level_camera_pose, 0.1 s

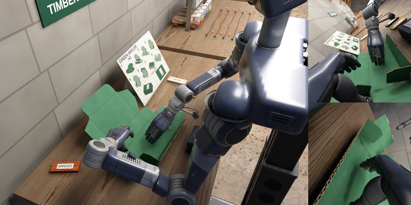R 11 886 852, -37 91 20, -49 -1 -87, 96, tips 14 -10 124, 20 103 125, 4 105 125, -13 105 122, -28 102 103. L -115 761 668, 11 93 34, -29 36 -89, 77, tips 15 -2 125, 21 -94 126, 4 -95 125, -12 -95 122, -28 -94 107. Base. Camera 1767, -1 63 78, 100 1 0
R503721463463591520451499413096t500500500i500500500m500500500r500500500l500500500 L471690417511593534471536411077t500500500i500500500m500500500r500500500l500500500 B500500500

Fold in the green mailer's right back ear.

R503710465464591519451499413096t500499500i501502500m500501500r500501500l500502499 L477690423507598520468522408065t500496500i500509500m500505500r500505500l501505501
